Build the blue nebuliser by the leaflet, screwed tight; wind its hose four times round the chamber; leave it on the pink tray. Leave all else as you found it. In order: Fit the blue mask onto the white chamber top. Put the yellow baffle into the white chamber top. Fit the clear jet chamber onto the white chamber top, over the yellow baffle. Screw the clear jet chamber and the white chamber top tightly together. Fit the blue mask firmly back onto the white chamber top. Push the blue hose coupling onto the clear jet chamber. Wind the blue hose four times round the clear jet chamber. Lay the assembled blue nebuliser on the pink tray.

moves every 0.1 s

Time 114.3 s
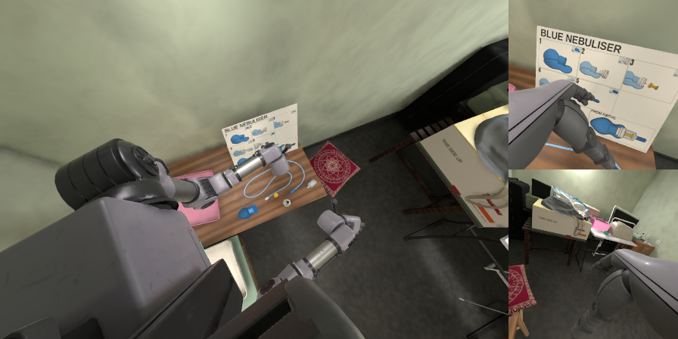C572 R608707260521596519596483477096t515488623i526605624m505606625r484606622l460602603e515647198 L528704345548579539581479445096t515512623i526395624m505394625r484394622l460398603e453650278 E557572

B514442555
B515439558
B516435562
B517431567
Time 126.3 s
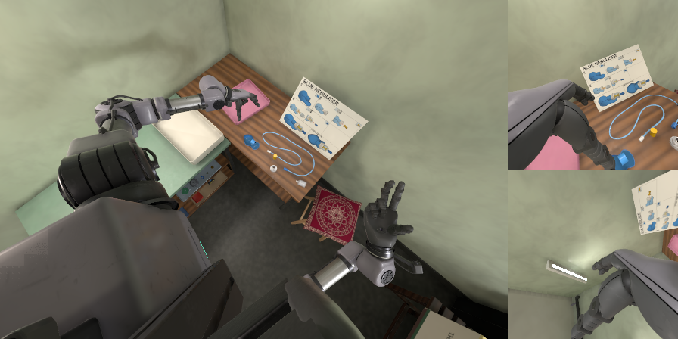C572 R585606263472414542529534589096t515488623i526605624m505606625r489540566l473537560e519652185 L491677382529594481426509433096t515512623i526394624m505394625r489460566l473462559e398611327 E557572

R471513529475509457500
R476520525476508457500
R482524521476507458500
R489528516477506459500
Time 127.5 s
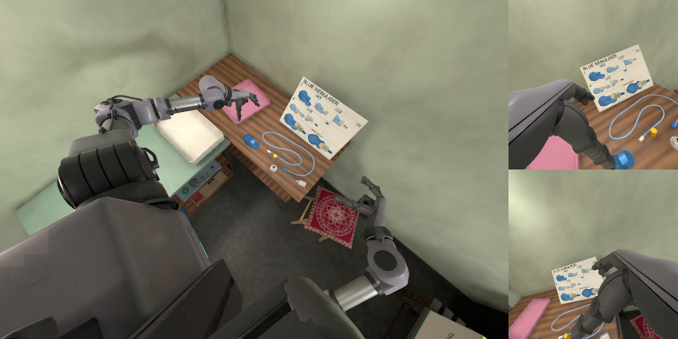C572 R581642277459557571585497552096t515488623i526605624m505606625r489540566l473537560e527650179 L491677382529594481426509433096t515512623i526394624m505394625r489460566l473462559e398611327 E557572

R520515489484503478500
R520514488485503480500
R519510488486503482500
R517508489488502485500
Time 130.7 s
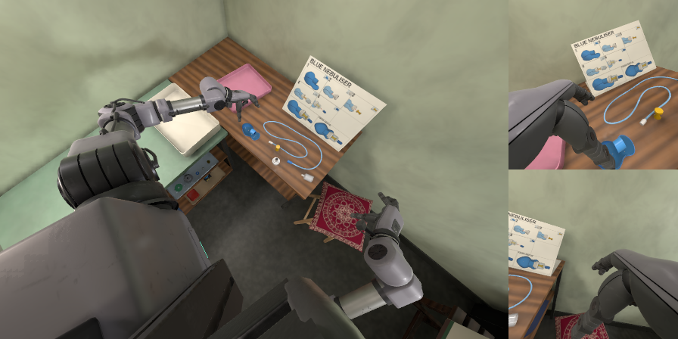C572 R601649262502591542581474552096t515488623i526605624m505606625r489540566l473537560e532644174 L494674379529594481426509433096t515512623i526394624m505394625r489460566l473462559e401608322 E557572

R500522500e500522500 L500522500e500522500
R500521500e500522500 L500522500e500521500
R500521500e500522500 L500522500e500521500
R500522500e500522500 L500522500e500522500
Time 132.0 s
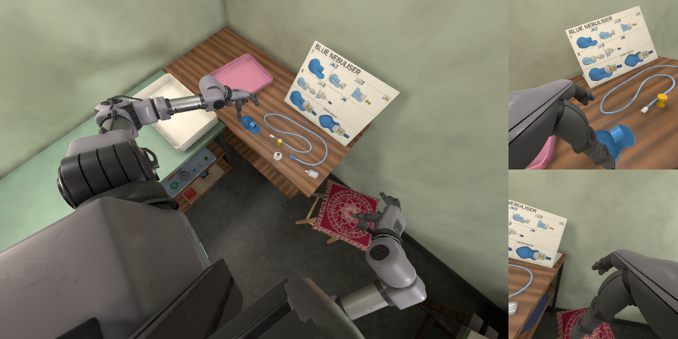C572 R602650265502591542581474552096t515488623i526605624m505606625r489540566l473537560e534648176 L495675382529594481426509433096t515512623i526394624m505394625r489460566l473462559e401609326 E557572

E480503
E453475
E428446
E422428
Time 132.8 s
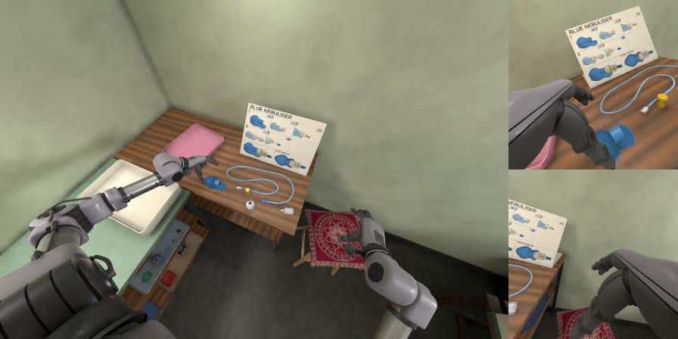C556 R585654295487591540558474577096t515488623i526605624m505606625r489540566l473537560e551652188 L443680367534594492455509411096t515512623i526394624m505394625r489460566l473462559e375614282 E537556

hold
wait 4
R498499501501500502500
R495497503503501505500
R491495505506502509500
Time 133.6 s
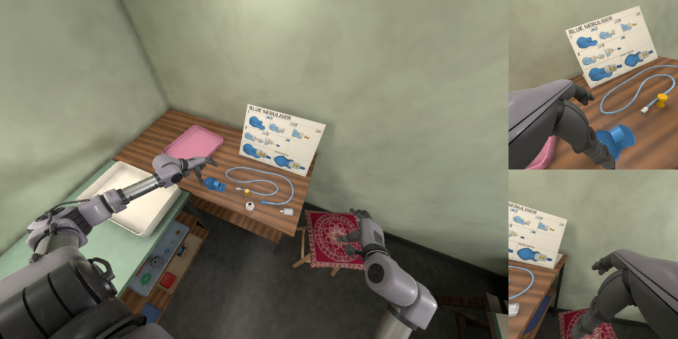C555 R585652296485590542559475576096t515488623i526605624m505606625r489540566l473537560e551651189 L444678368534594492454509411096t515512623i526394624m505394625r489460566l473462559e376613283 E537556

R488492506508502512500
R485489507510502516500
R483486508512503520500
R482483508513504524500
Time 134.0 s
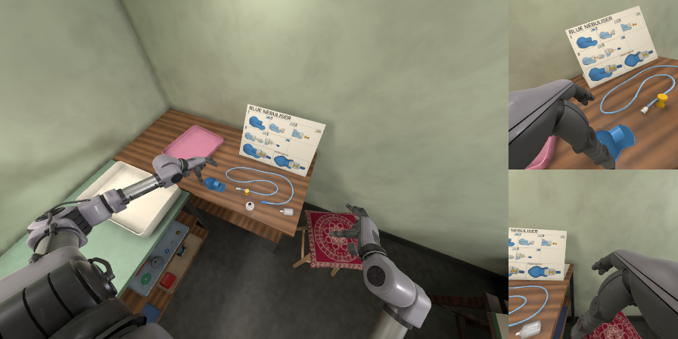C555 R578648299468578554567478571096t515488623i526605624m505606625r489540566l473537560e549651188 L444678368534594492454509411096t515512623i526394624m505394625r489460566l473462559e376613283 E537556

R482479507514504527500
R483474507516504532500
R485471505517505536500
R488468503517505540500
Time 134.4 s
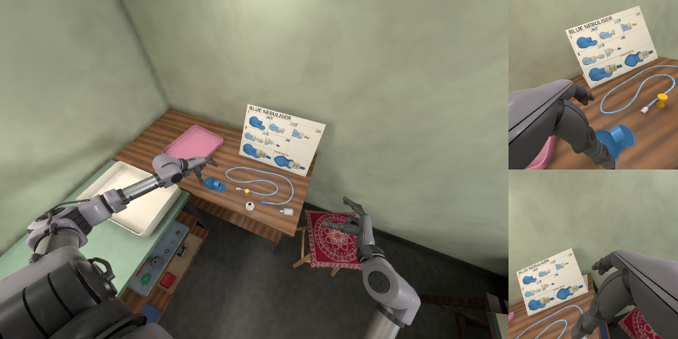C555 R570636303445545570577496563096t515488623i526605624m505606625r489540566l473537560e547652188 L444678368534594492454509411096t515512623i526394624m505394625r489460566l473462559e376613283 E537556

R493466500518505544500
R500465497518505548500
R507465494518505553500
R516467490518504558500
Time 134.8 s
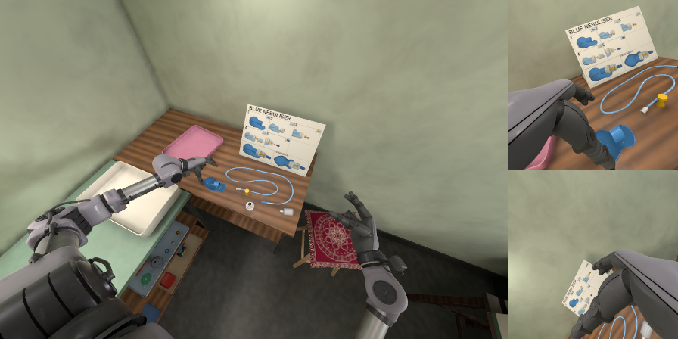C555 R569619302440485579572533561096t515488623i526605624m505606625r489540566l473537560e542653186 L444678368534594492454509411096t515512623i526394624m505394625r489460566l473462559e376613283 E537556

R525472486518503561500
R534479483519503565500
R541489480519502568500
R546502478520501571500
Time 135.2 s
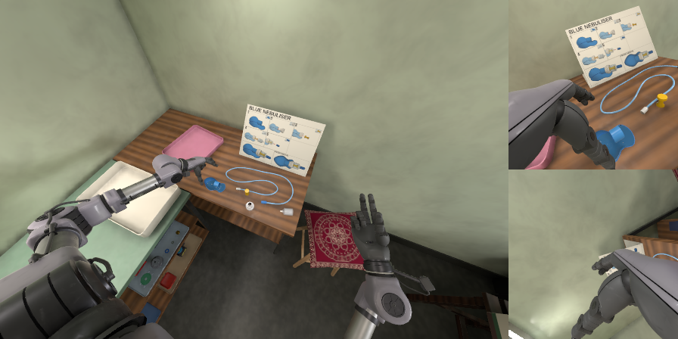C555 R584608295485428568528563572096t515488623i526605624m505606625r489540566l473537560e537654185 L444678368534594492454509411096t515512623i526394624m505394625r489460566l473462559e375612283 E537556

R549515476520500572500
R551530475522500575500
R548543475524500576500
R540551476524501573500
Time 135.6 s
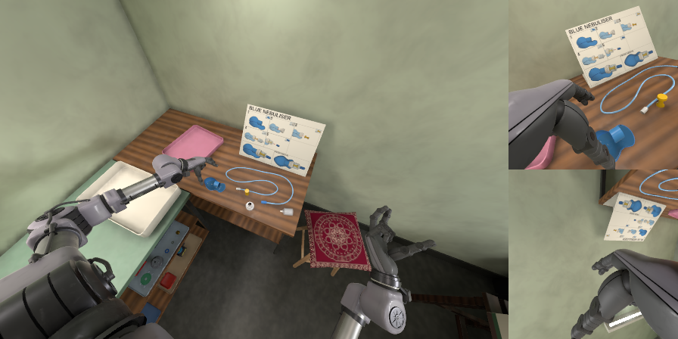C555 R607619284562437546470535589096t515488623i526605624m505606625r489540566l473537560e530655183 L444678368534594492454509411096t515512623i526394624m505394625r489460566l473462559e375612283 E537556

R532555476525502571500
R523555476526504569500
R513550478525506564500
R503538482522506556500
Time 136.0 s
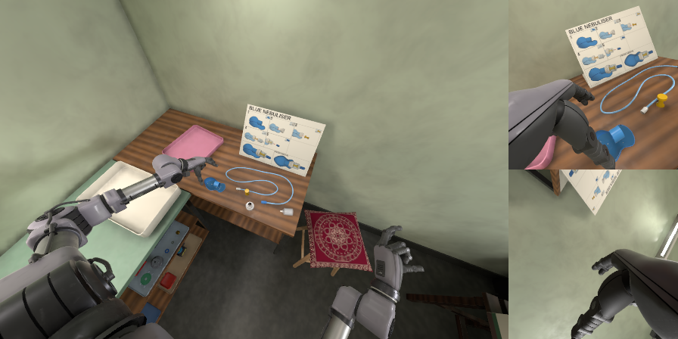C555 R619643274595503532471469590096t515488623i526605624m505606625r489540566l473537560e524655181 L444678368534594492454509411096t515512623i526394624m505394625r489460566l473462559e375613283 E537556

R495522489519504549500
R489505498514500540500
R483493510508494532500
R479493524502487524500
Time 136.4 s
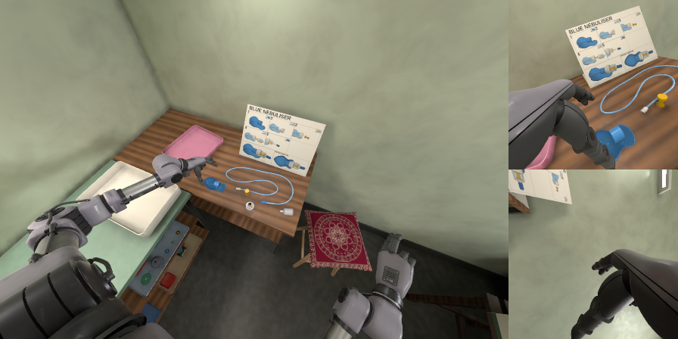C555 R615650273579549537499441581096t515488623i526605624m505606625r489540566l473537560e519654183 L444678368534594492454509411096t515512623i526394624m505394625r489460566l473462559e376613283 E537556

R474499538498480519500
R469509548495474516500
R464518551494471514500
R460522550494469514500
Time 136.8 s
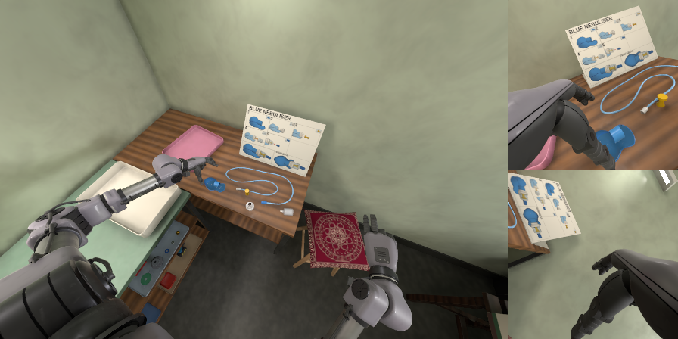C555 R601654291549568555486444582096t515488623i526605624m505606625r489540566l473537560e526654192 L444678368534594492454509411096t515512623i526394624m505394625r489460566l473462559e376613283 E537556

R457524545495468514500
R455521539497468513500
R456516531499469513500
R457509525501471513500
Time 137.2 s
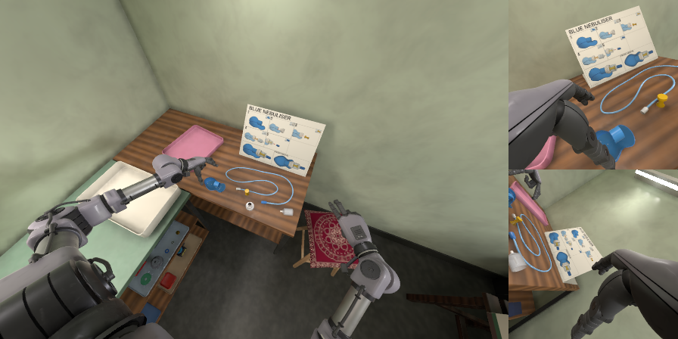C555 R581662308509576564462443573096t515488623i526605624m505606625r489540566l473537560e535651202 L444678368534594492454509411096t515512623i526394624m505394625r489460566l473462559e376613283 E537556

R460503519503473512500
R464498513504475511500
R468494509505477511500
R473490506506479510500
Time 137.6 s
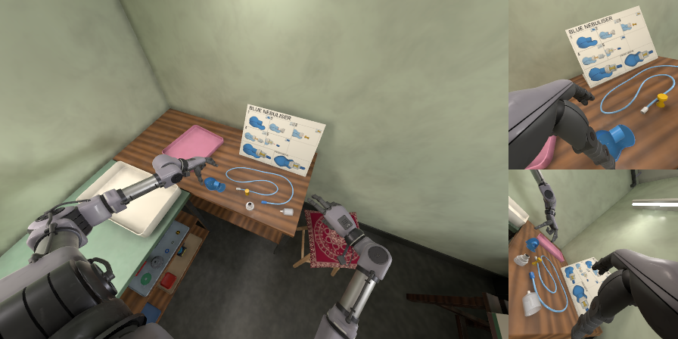C555 R564661314474571565449433553096t515488623i526605624m505606625r489540566l473537560e542647209 L444678368534594492454509411096t515512623i526394624m505394625r489460566l473462559e376613283 E537556

R477489504507482509500
R481488502507484508500
R485487501507486507500
R488488500507489506500
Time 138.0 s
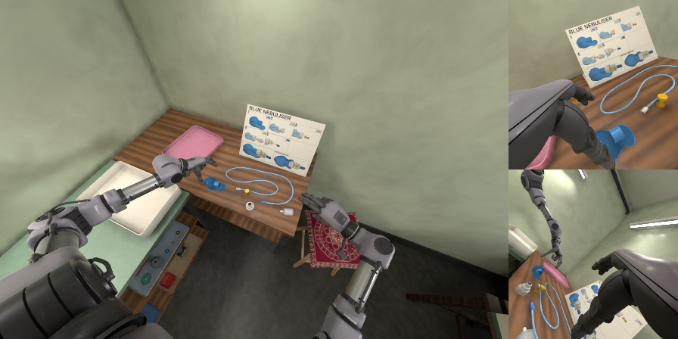C555 R554656315451561563447422533096t515488623i526605624m505606625r489540566l473537560e547644214 L444678368534594492454509411096t515512623i526394624m505394625r489460566l473462559e376613283 E537556

R491489499506491505500
R493491498504493504500
R495492499503494503500
R497496499502496502500
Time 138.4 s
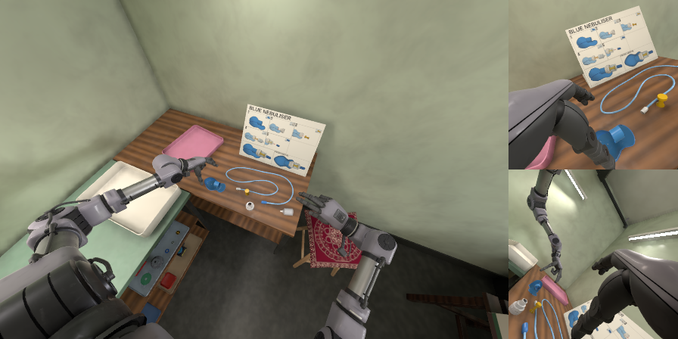C555 R551651315441553561448417522096t515488623i526605624m505606625r489540566l473537560e549642216 L444678368534594492454509411096t515512623i526394624m505394625r489460566l473462559e376613283 E537556

hold
hold
R500500500
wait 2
Rt500503501i500497501m500496500 L503508499499501501500t500497501i500503501m500504500
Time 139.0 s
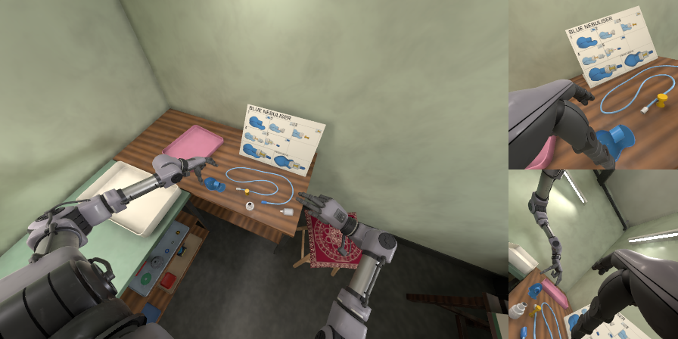C555 R550651314440552561448417521096t515488623i526605624m505606625r489540566l473537560e549642216 L444678368534594492454509411096t515512623i526394624m505394625r489460566l473462559e376613283 E537556

Rt500507501i499493501m500493500 L507515498497502502500t500493501i499507501m500507500
Rt500509501i499491501m500490500 L509519496t500491501i499509501m500510500
Rt500510500i499490500m500490500 L509518496497501501500t500490500i499510500m500510500
Rt500510500i499491500m500490500 L507519497498501502500t500490500i499509500m500511500
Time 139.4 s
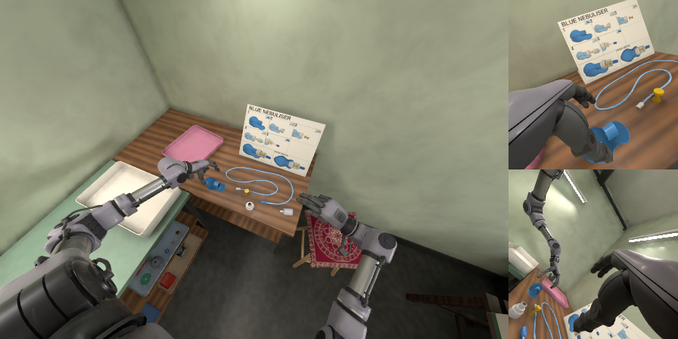C555 R550651314440552561448417521083t515498624i525595626m505596625r489540566l473537560e549642216 L447685367532594488452504412083t515502624i525405626m505404625r489460566l473462559e382622281 E537556

Rt500511500i499490500m500489500 L508518498t500489500i499510500m500511500
Rt500506500i500496500m500495500 L507518497t500493500i499510500m500511500
Rt500505500i500497500m500495500 L505518497t500494500i500503500m500505500
Rt500503500i500500499m500499500 L505518497499500500500t500495500i500503500m500503500
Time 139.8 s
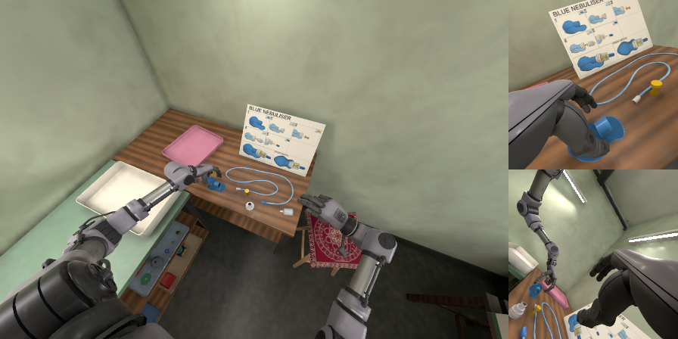C555 R550651314440552561448417521065t515507624i524587626m505587625r489540566l473537560e549642216 L449693365530594487452503413061t515492624i524416626m505417625r489460566l473462559e388629279 E537556

Rt500512500i500495500m500494500r500500498l500500498 L506516498m500502500
Rt500501500i500499500m500499500r500500499l500500499 L504510499t500487499i499507499m500507499r500499498l500500498
Ri500499500r500500501 L501504499t500499500i500501500m500501500r500499500l500501500
Rr500500501l500500501 L499500500r500500501l500500501
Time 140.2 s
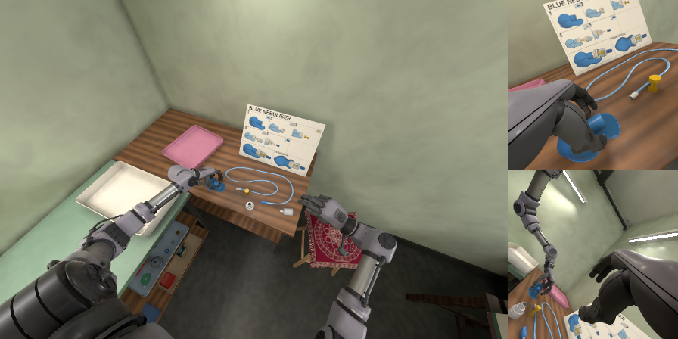C555 R550651314440552561448417521058t515511624i524585625m505584625r489540565l473537559e549642216 L451697365531594486452502413047t515483624i523420625m505421625r489460565l473462558e392633278 E537556

Lt500501500i500502500m500501500l500500501
Lt500496500i500505500m500505500
hold
Lt500495500i500505500m500505500
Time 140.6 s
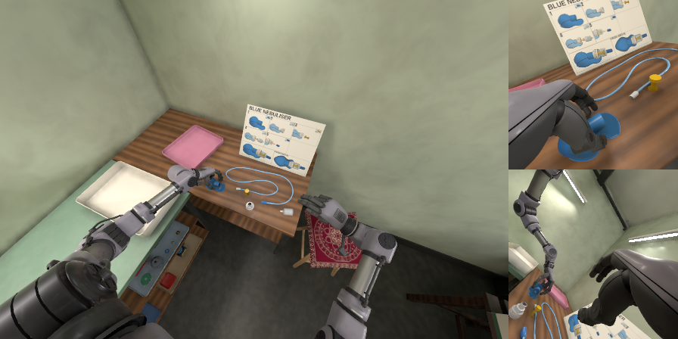C555 R550651314440552561448417521060t515509624i524584625m505584625r489540566l473537560e549642216 L451697365530594486452502413045t515483624i523423626m505424625r489460566l473462559e392633278 E537556

Li500505500m500505500
Lt500497500i499505500m500505500
Lt500497500i499505500m500505500
Lt500496500i499506500m500505500
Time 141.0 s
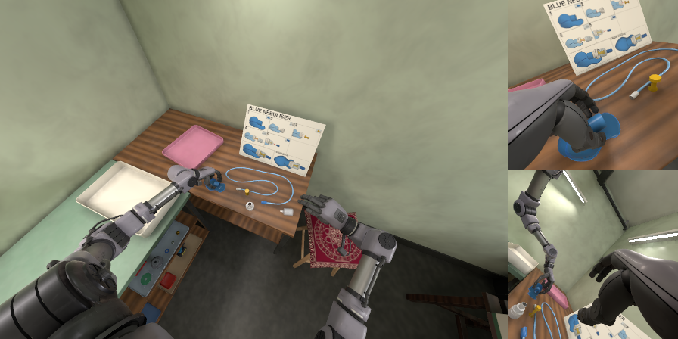C555 R550651314440552561448417521060t515509624i524584625m505584625r489540566l473537560e549642216 L451697365530594486452502413035t515479624i523429626m505430625r489460566l473462559e392633278 E537556

Li499506500m500505500
Lt500496500i499506500m500505500
Lt500496500i499506500m500505500
Lt500495499i500503499m500502499r500500499
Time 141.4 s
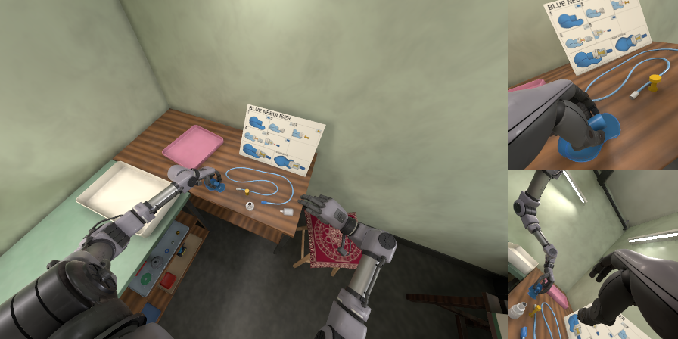C555 R550651314440552561448417521060t515509624i524584625m505584625r489540566l473537560e549642216 L451697365531594486452503413027t515477625i522435626m505435625r489460566l473462559e392633278 E537556

Lt501484496i499508497m500505497r500500497l500500498
Lt502474492i499512496m500509496
Lt503473491i499514495m500511496r500500497l500500497
Lt503476493i499514496r500500497
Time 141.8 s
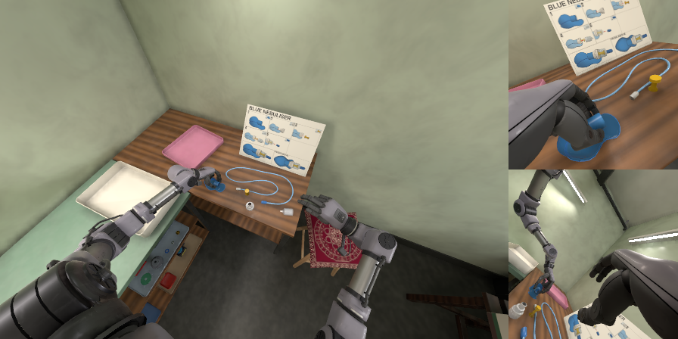C555 R550651315440552561448417521060t515509624i524584625m505584625r489540566l473537560e549642216 L451697365531594486452503413024t515474624i522435625m505436625r489460563l473462557e392633278 E537556

R500500500 Lt503475492i499516495m500512495r500500497l500500498
Lt503474491m500513495r500500497l500500498
Lr500500497l500500498
R500500501 L500499499l500499498
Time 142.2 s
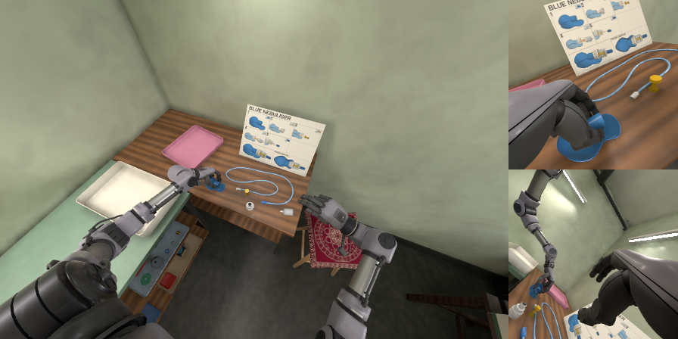C555 R550651315440552561448417521060t515509624i524584625m505584625r489540566l473537560e549642216 L451697365531594486452503413023t515474624i522435625m505436625r489460559l473462555e392632278 E537556

R498501504501500501500 L500487499r500499498l500499498
R496502508 L501473499501501501500t502477493i499515495m500511495r500499498l500499498
R495503511501501501500 L502466498503504501500t502483495i499512496m500509496l500499498
R495504512 L505469494504508501500t502480494i499514496m500511495r500499499
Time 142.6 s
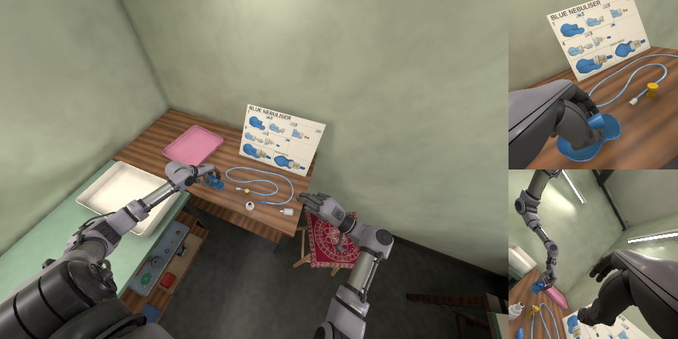C555 R549652317440551561449416520060t515509624i524584625m505584625r489540566l473537560e549641219 L451688365529595487450504414023t515473624i522435626m505436625r488459557l473461552e386627279 E537556

R494505511 L511477487507514503500t503477493i499515495m500512495l500499499
R494505511 L517484482512520504500t503479494i499514496m500510496r500499499l500499499
R494506510500501500500 L520491479515525505500t502482495i499512496m500509496r500499499
R493507509500501501500 L522494477518528505500
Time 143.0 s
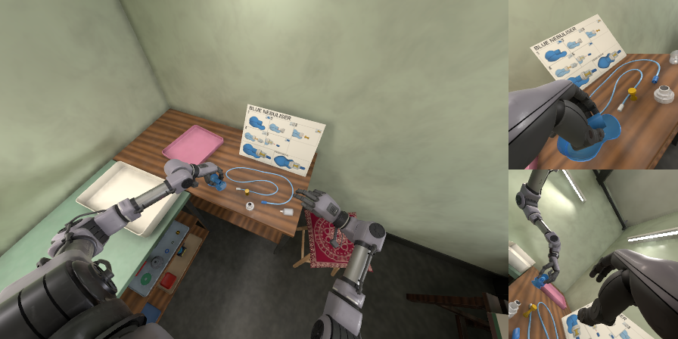C555 R547654322440550562450416520060t515509624i524584625m505584625r489540566l473537560e548639222 L457681358521598496429513431023t515474624i522435626m505436625r488458556l472460551e382624279 E537556

R492508508 L522496478519528505500t502481495i499513496
R493508508 L522497479520527504500
R493508508 L523498480521526504500t503477493i499514495m500511495
R492508507 L523498480522526503500t502480494i499512496m500509496
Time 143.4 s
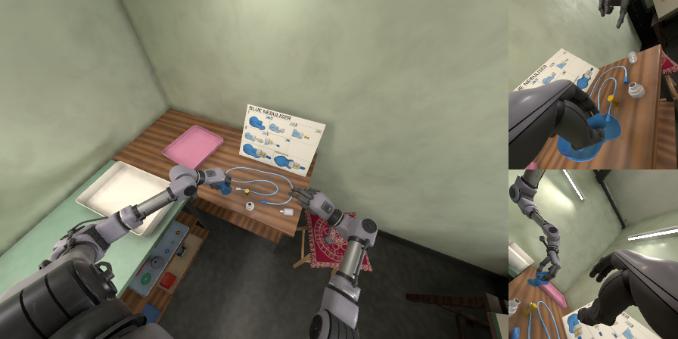C555 R544657325440550562451415520060t515509624i524584625m505584625r489540566l473537560e548637225 L466679350517597517408522468023t515474624i522435626m505436625r488457556l472460551e383627274 E537556

R492509506 L524498481523525503500t503477493i499514495m500511495
R492509506 L523498482524524502500t503475492i499515495m500512495
R492510506 L524498483525523502500t503473491i499516495
R492510505 L524498484526522502500m500512494
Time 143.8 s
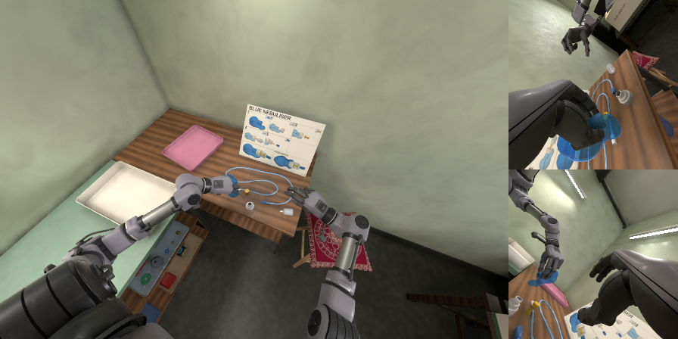C555 R540661328440550562451415520060t515509624i524585625m505584625r489540566l473537560e547635228 L476678344524588542403522509023t515474624i522435625m505436625r488457556l472460551e387634268 E537556

R492510505 L524498485527522501500
R492510504500500499500 L524499486528521501500
R491510504 L523499486529520501500
R491510503 L523500486529518501500
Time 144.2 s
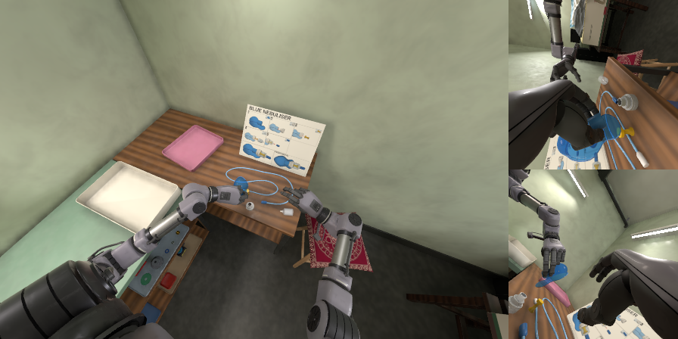C555 R537665330440550562450416520060t515509624i524585625m505584625r489540566l473537560e546634230 L486677339538567564410510543023t515473624i522435626m505436625r488457556l472460551e394641259 E537556

R492511503 L522501487528517500500
R492511503 L520503489526515500500
R492510503500499499500 L516508491521511500500
R492510503 L511514494515508500500
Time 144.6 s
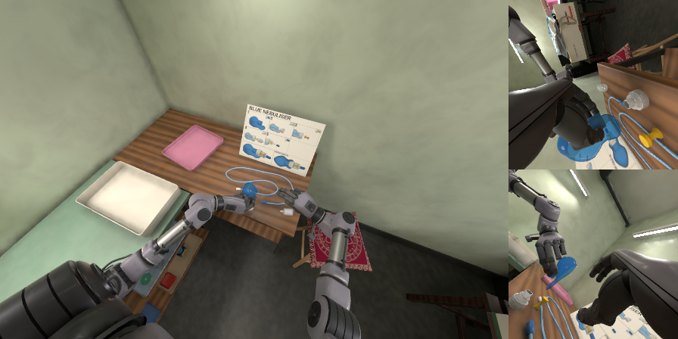C555 R533669331440550562450416520060t515509624i524585625m505584625r489540566l473537560e547631233 L495677334552541575421490560023t515473624i522435626m505436625r488457556l472460551e401646251 E537556

R492511502 L506521497508504500500
R492510502 L502524499504502500500t503481495i499512496m500509496
R494506501 L500516499t503482495
hold
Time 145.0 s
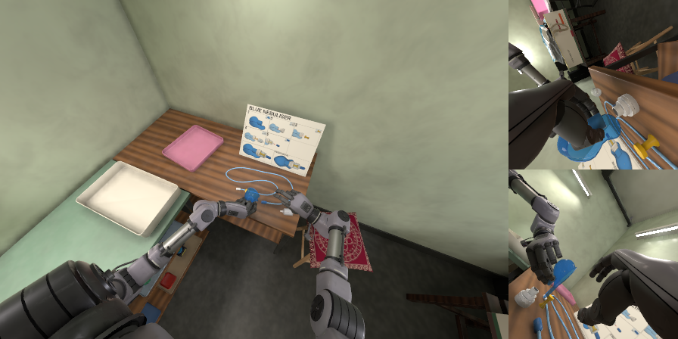C555 R530673331440551562449416520060t515509624i524585625m505584625r489540566l473537560e548628236 L496685333555535576423486563023t516474624i522435626m505436625r488457556l472460551e405648249 E537556

Lt502482495
L500500500
L500501500
L499505500500500499500
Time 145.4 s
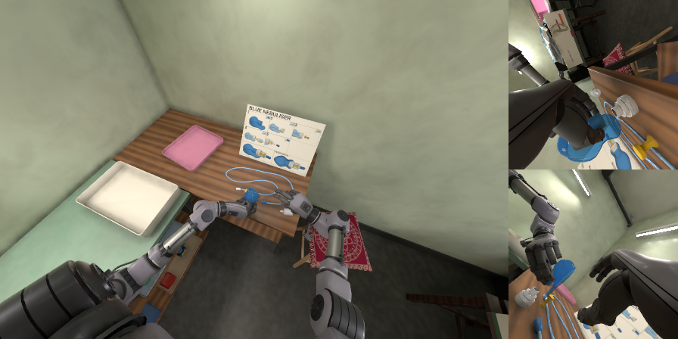C555 R530673332440551562449416520060t515509624i524585625m505584625r489540566l473537560e548628236 L496686333555535576423486563023t516474624i522435626m505436625r488457556l472460551e405648249 E537556

L498510500
L497512499501500498500
L497512499
hold
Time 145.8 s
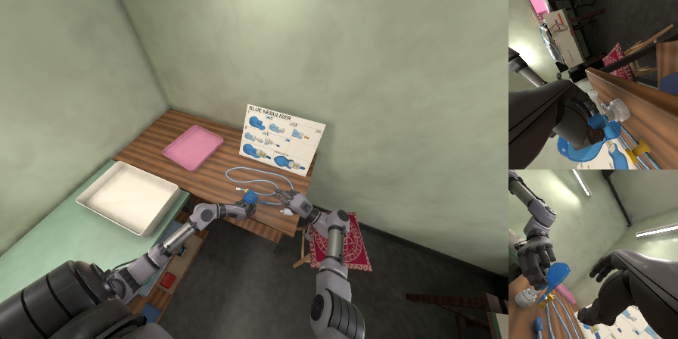C555 R530673332440551562449416520060t515509624i524585625m505584625r489540566l473537560e548628236 L495690333556534576423487562023t516474624i522435626m505436625r488457556l472460551e404648249 E537556

L499503500
hold
hold
L500500500501500499500
L500500500502500498500
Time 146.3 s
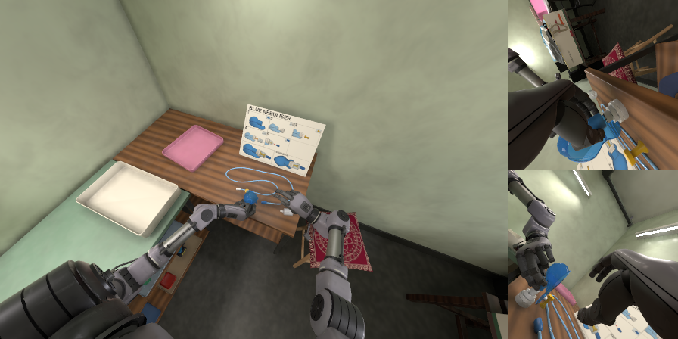C555 R530673332440551562449416520060t515509624i524585625m505584625r489540566l473537560e548628236 L495690333556533576423487562023t516474624i522435626m505436625r488457556l472460551e404648249 E537556

L500502499
L500503499t500482495m500508497
L501504500
L500505500
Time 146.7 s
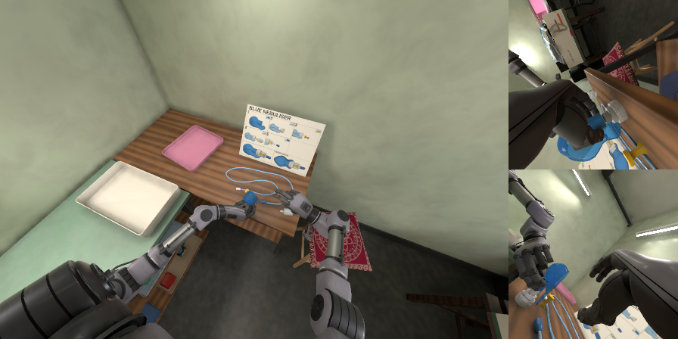C555 R530673332440551562449416520060t515509624i524585625m505584625r489540566l473537560e548628236 L495691333556531576423487562023t515474624i522435626m505436625r488457556l472460551e404648249 E537556

L500505500
L500505500
hold
hold
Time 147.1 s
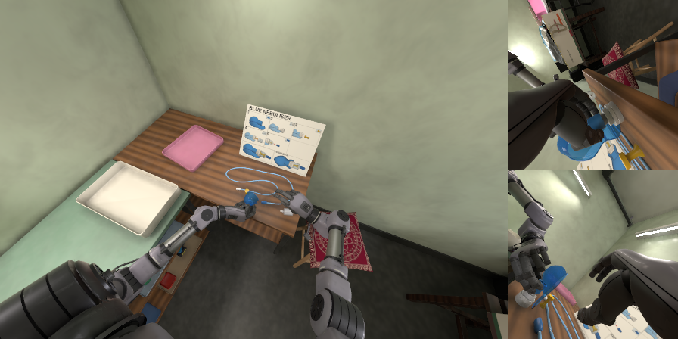C555 R530673332440551562449416520060t515509624i524585625m505584625r489540566l473537560e548628236 L496693333556531576423487562023t514474624i522435626m505436625r488457556l472460551e405648249 E537556

Lt503482495
hold
hold
L499503500500501498500
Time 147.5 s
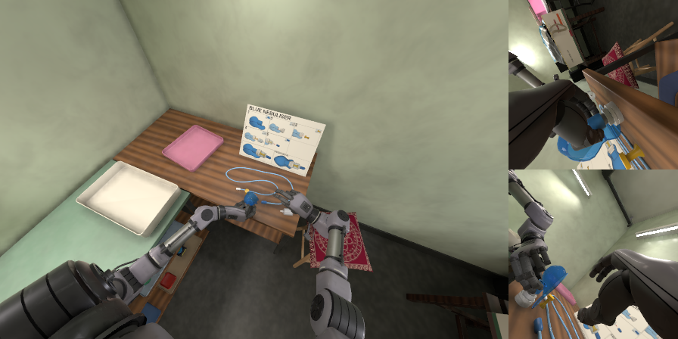C555 R530673332440551562449416520060t515509624i524585625m505584625r489540566l473537560e548628236 L496693333556531576423487562023t515474624i522435626m505436625r488457556l472460551e405648249 E537556

L499506500
L503504497504500504500
L509500494507500510500
L513499491509500514500t503480494i499513496m500509496
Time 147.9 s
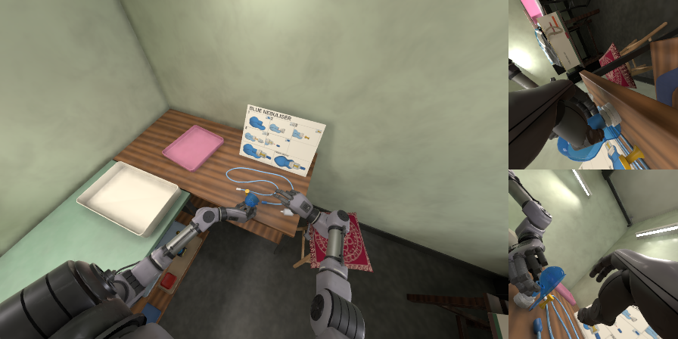C555 R530673332440551562449416520060t515509624i524585625m505584625r489540566l473537560e548628236 L497694332556530577424480562023t515474624i522435626m505436625r488457556l472460551e408649246 E537556

L513499492509500514500t503482495i499512496
L512499492509499514500t504479494i499513496m500510496
L511499492509499514500t504476492i499514495m500511495
L508500494506499509500t504473491i499515495m500512495
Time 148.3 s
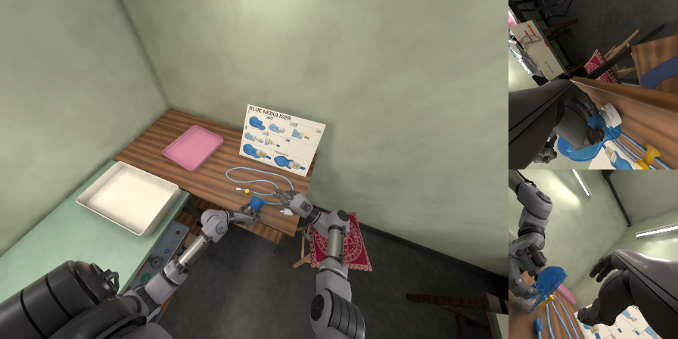C555 R530673332440551562449416520060t515509624i524585625m505584625r489540566l473537560e548628236 L501694329550530581430458558023t515474624i522436625m505437625r488457556l472460551e421653236 E537556

hold
hold
Lm500512494
Lt502481495i499512496m500509496
